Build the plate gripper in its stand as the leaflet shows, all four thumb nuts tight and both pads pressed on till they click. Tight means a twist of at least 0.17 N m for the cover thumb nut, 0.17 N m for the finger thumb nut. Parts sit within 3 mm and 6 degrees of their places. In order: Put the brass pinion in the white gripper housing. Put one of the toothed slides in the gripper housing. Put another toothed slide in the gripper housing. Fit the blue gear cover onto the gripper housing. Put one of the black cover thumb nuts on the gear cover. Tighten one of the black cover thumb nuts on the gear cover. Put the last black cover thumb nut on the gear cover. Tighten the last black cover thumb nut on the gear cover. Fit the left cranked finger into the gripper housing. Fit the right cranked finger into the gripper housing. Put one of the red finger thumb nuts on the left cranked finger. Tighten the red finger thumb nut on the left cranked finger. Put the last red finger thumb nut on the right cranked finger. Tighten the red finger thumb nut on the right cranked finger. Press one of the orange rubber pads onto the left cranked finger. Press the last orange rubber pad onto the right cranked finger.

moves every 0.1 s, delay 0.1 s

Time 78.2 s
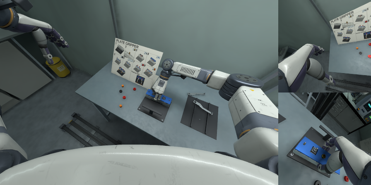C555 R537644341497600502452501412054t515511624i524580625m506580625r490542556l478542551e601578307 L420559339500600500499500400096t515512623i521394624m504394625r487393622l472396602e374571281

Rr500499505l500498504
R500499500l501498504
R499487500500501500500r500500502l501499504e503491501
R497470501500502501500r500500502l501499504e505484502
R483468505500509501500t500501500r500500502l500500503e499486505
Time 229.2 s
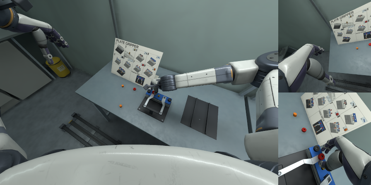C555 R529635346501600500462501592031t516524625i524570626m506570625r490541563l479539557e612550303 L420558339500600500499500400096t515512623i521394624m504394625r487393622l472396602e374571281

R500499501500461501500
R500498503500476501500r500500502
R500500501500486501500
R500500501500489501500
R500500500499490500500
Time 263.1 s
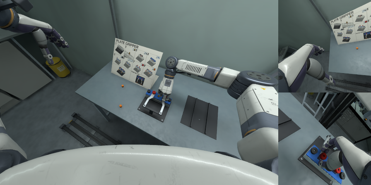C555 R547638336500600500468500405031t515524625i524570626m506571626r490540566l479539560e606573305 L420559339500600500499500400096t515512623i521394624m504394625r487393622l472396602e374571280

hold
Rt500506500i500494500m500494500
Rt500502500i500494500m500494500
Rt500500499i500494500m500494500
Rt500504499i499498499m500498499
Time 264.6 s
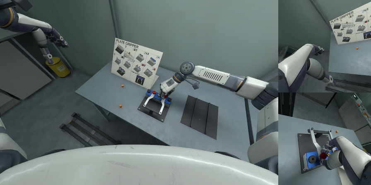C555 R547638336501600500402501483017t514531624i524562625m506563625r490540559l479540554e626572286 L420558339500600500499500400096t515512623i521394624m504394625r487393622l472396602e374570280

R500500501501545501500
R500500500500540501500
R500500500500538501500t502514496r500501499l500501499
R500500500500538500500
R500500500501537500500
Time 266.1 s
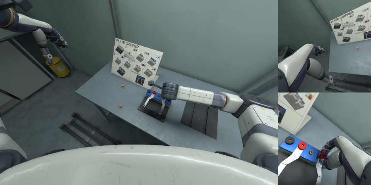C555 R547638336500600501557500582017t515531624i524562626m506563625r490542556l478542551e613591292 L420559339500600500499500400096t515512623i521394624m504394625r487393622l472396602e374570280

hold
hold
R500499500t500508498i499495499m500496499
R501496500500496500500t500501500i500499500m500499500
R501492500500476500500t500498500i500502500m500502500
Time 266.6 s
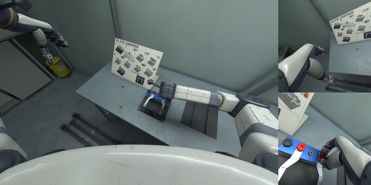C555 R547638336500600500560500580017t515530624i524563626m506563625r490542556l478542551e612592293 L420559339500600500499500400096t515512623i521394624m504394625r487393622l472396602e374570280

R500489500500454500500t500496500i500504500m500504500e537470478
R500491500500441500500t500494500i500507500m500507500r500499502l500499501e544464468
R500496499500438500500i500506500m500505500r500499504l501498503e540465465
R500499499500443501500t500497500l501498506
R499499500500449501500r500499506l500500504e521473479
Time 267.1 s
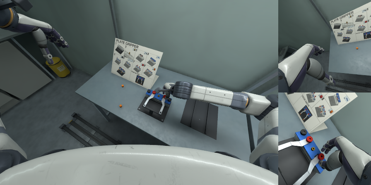C555 R547635337501600500491500600030t515524625i524569626m506570625r490541558l478541552e626579282 L420559339500600500499500400096t515512623i521394624m504394625r487393622l472396602e374571281

R499499501500454501500l500500502
R500499501500457501500i500499500r500499505l500500502
R500500500500460501500r500500502
R500499501500461501500r500500502
R499499501500461501500l501500501
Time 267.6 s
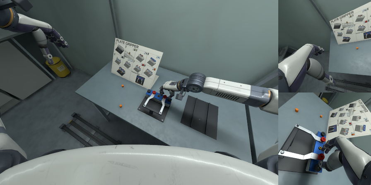C555 R547635336502600500418501558032t515523625i524570626m506570625r490540565l478540558e632568278 L420559339500600500499500400096t515512623i521394624m504394625r487393622l472396602e374570280

R499499501499461501500
R499500501500458500500e487512517
R499500500500451500500l500499501e480519523
R499501499499443500500
R500500500499439500500
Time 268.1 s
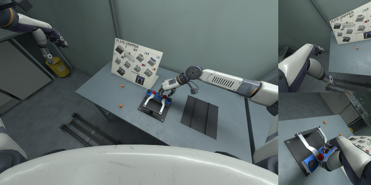C555 R547635337501600501400501495031t515523625i524569626m506570625r490540566l479540559e627572285 L420559339500600500499500400096t515512623i521394624m504394625r487393622l472396602e374570280

R499500500499438500500
R499502500500438500500e459497540
R500504500500441499500
R501507500500461499500
R501510500
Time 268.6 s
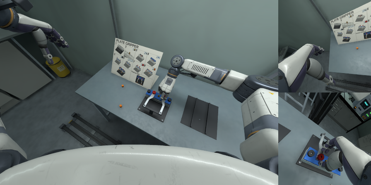C555 R546635336499600501455500411031t515523625i524569626m506570625r490540566l478539559e609574303 L420559339500600500499500400096t515512623i521394624m504394625r487393622l472396602e374570280

R502508500e496499503
R501503500
hold
hold
hold
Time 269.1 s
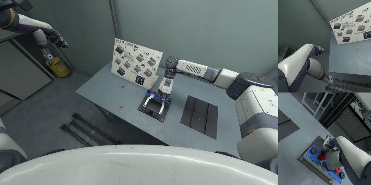C555 R546638336500600500468500405031t515523625i524569626m506570625r490540566l478539559e605575305 L420559339500600500499500400096t515512623i521394624m504394625r487393622l472396602e374571280

Rt500506500i500493500m500495500
hold
Ri500493500m500495500
Rt499500500i500493500m500495500
Rt500499500i500498500m500495500
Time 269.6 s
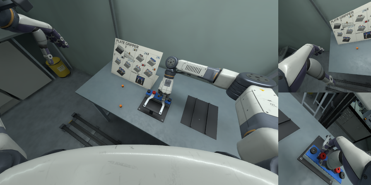C555 R546638336500600500467500405022t515527625i524563626m506565625r490540566l478539559e606575305 L420559339500600500499500400096t515512623i521394624m504394625r487393622l472396602e374571280

Ri500499499m500495500
Rm500495500
Rt500505499i499495499m500499499
Rt500510498i499493499m500498498r500500499l501500499
Rt501514496i499491498m500496497r500500497l501500497
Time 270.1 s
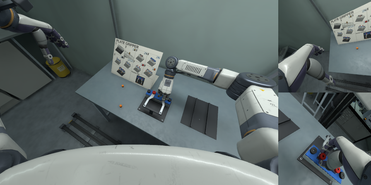C555 R546638336500600500467500405020t515526625i524562626m506560626r490540566l478539559e606575305 L420559339500600500499500400096t515512623i521394624m504394625r487393622l472396602e374571280

R500501500500512500500t501512497i499493498
R500501500500535500500r500500497l501500497
R501501499500553500500i498493498r500500497l501501497e536502470
R502501499501561500500m500495498
R502501499501563500500t504513497i498492497m500494498r500500497l500500498
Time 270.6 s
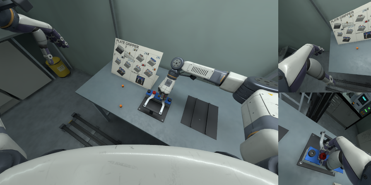C555 R546638336501600500433501426017t513528624i524560626m506561625r490540562l479539555e613575299 L420559339500600500499500400096t515512623i521394624m504394625r487393622l472396602e374571280

R502501500501561501500t504514496r500501497l500500498e536493460
R501501500500557501500t505515496i498491497m499493497l500500498
R501501500500549501500r500501498l500501498
R501501500501542501500r500501498
R501501499501539500500l500501499
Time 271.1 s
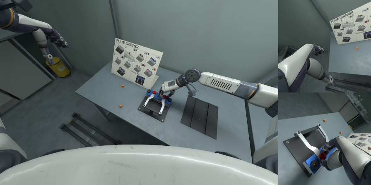C555 R547638336501600500401501516017t514529624i524560626m506561625r490541558l479540552e629572282 L420559339500600500499500400096t515512623i521394624m504394625r487393622l472396602e374571280

R501501499500538500500
R501501499500538500500m500493498r499501499l500501499
R501501499500539500500
R501501499501542500500
R501502499501545500500
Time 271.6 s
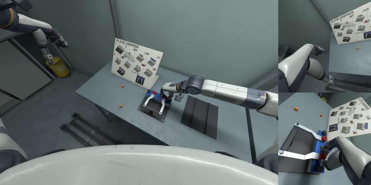C555 R547638336500600500433501574017t514529624i524561626m506561625r490542556l478541551e632573276 L420559339500600500499500400096t515512623i521394624m504394625r487393622l472396602e374571280

R501502499501550500500
R501502499500556499500
R501501499500560499500e463534532
R501501499500562499500
R500501499500554499500
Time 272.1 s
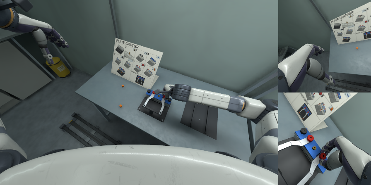C555 R547638336499600500515500599017t515529624i524561626m506560625r490542556l478542551e623587284 L420559339500600500499500400096t515512623i521394624m504394625r487393622l472396602e374570280

R500501499500532499500
hold
Rt503513497m500495498r500501500
Rt502510497i499492497m500496498
Rt502509498i499493498
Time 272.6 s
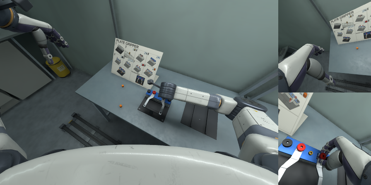C555 R547638336500600501561499579017t516528624i524560626m506560625r490542556l478542551e611595291 L420559339500600500499500400096t515512623i521394624m504394625r487393622l472396602e374570280

R500500500t500504499i499497499m500499499
R500497500499499500500t499500500i499501500m500501500r500499500
R500493500499481500500t500498500i500503500m500503500e517485494
R501489501500457500500t500496500i500505500m500504500e536470481
R501490501500442500500t500494499i500510499m500509500r500498502l501498502e547462470
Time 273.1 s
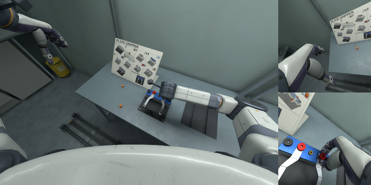C555 R547637336500600500554500584021t515526625i524562626m506561625r490542556l478542551e613593290 L420559339500600500499500400096t515512623i521394624m504394625r487393622l472396602e374570280

R500495499500438500500t500496500i500508500r500499506l501498505e542464466
R499498499500442501500t500500501i500504500m500505500r500499506l500499504e533469469
R499499500501447501500t500502500l500499503e523470478
R499499501500451501500r500500502l500500502
R500499501500455501500r500500502
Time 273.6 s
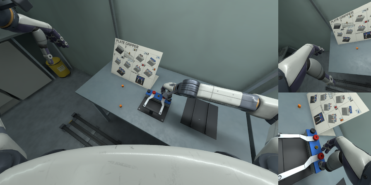C555 R547635336502600500460501592033t515522625i524571626m506570625r490540562l478540555e630577277 L420559339500600500499500400096t515512623i521394624m504394625r487393622l472396602e374571280

R500499501500459502500r500500502l501500502
R500498502500461502500r500500502
R500499502500460501500r500500502l500500502
R499499501500460501500l500500502
R499500500500459500500e488501519
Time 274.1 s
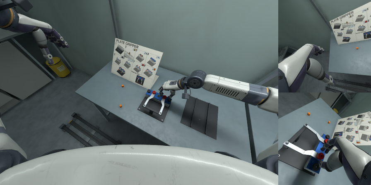C555 R547635336501600500409501542032t515524624i524570626m506570625r490540565l479539558e631570278 L420559339500600500499500400096t515512623i521394624m504394625r487393622l472396602e374571280

R499500500500453500500
R499500500500446500500e475505533
R499500500499441500500
R499500500499439500500e463502540
R499501500499437500500
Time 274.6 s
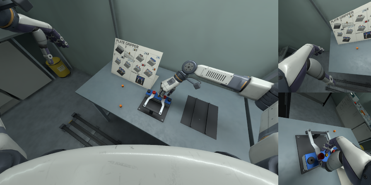C555 R547635336501600501409501458032t515524624i524570626m506570625r490540566l479539559e621572292 L420559339500600500499500400096t515512623i521394624m504394625r487393622l472396602e374571280

R500503500500439499500
R500507500500457499500
R501510500500480499500
R502509499
hold
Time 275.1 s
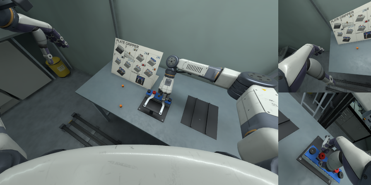C555 R547637336499600500468500405032t515524624i524570626m506570625r490540566l479539559e606574305 L420559339500600500499500400096t515512623i521394624m504394625r487393622l472396602e375570280

R500501500500500499500
hold
hold
hold
R499500500
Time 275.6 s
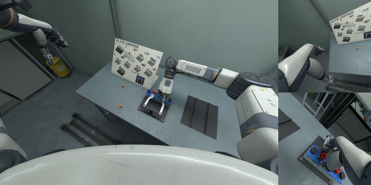C555 R547638336501600500468500405032t515524624i524570626m506570625r490540566l479539559e606574305 L420559339500600500499500400096t515512623i521394624m504394625r487393622l472396602e374570280

R498499499
hold
R499500500500500501500
R500500500e501497500
hold
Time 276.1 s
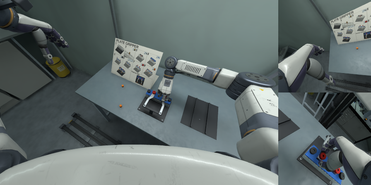C555 R546638336500600500468500405032t515524624i524570626m506570625r490540566l479539559e605574305 L420559339500600500499500400096t515512623i521394624m504394625r487393622l472396602e374570280

hold
hold
Rt500504500i500494499m500496500
hold
Ri500494500m500496500
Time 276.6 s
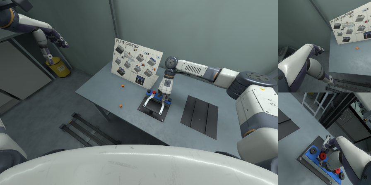C555 R546638336500600500468500405028t515525624i524567625m506568625r490540566l479539559e606574305 L420559339500600500499500400096t515512623i521394624m504394625r487393622l472396602e374571280

Rt500503500i500496500m500496500
Rt500503500i500496500m500496500
Rt500499500i500495500m500496500
Ri499500500m500496500
Rm500496500
Rm500495500
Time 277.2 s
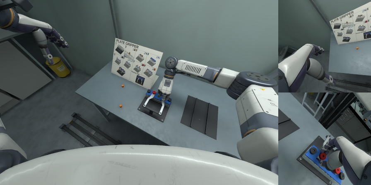C555 R546638336500600500468500405021t515526624i524562626m506562625r490540566l479539559e606574305 L420559339500600500499500400096t515512623i521394624m504394625r487393622l472396602e374571280

Rt500504499i500496499m500499499
Rt501509498i500494499m500498498r500500498l500500498
Rr500500497l501500497
R501500500500514500500t500507499i500497499
R502501500500537500500t500508499i499496499m500497499r500500497l501501497
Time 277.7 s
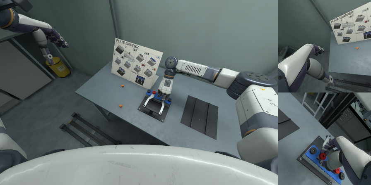C555 R546638336500600500468500405018t515527624i524561625m506560625r490540564l479539558e606574305 L420559339500600500499500400096t515512623i521394624m504394625r487393622l472396602e374571280

R503501501500555500500t501509498i499495498r500500497e538502468
R504501501500562500500t503510497i499494498m500495498l500500498
R504501501501563501500t503512497i499493498m500494498r500500497l500500498e541494459
R502501500501561501500t503513497m500493497l500500498e536492460
R502500500500557501500t503512497i498492498r500501497l500501498
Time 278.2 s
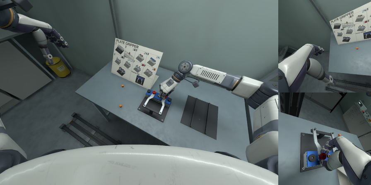C555 R547638337501600500407501462017t514529624i524561625m506561625r490540560l479540554e621574291 L420559339500600500499500400096t515512623i521394624m504394625r487393622l472396602e374571280

R502500500500549501500l500501498
R502501499500541501500t503511497r500501498
R502501499500539500500
R502501499500539500500
R502501499500538500500r500501499l500501499
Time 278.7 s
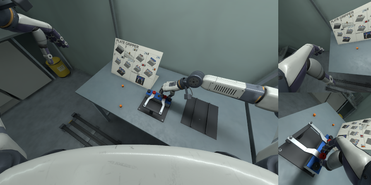C555 R547638337500600500410500543017t515529624i524562626m507561625r490541557l478541551e632570278 L420559339500600500499500400096t515512623i521394624m504394625r487393622l472396602e374571280

R502501498500538500500
R501501498500542500500
R501501499501546500500
R501501499501550500500
R501501499500556500500
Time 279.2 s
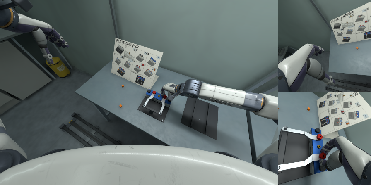C555 R547638336499600500466500594017t516529624i524562626m507561625r490542556l478542550e629579278 L420559339500600500499500400096t515512623i521394624m504394625r487393622l472396602e374570280

R501501499500561500500e464533532
R501501499500563499500
R501501499500556499500
R500501499499535499500
Rt501512497m499495498r499501500
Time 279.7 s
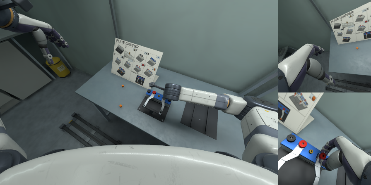C555 R548638336499600501560500580017t516528624i524561626m507560624r490542556l478542550e612594291 L420559339500600500499500400096t515512623i521394624m504394625r487393622l472396602e374570280

hold
R501500499500500499500t501509498i499494498m499497499
Rt501510498i499493497
Rt501512497i499492497m500496499
hold
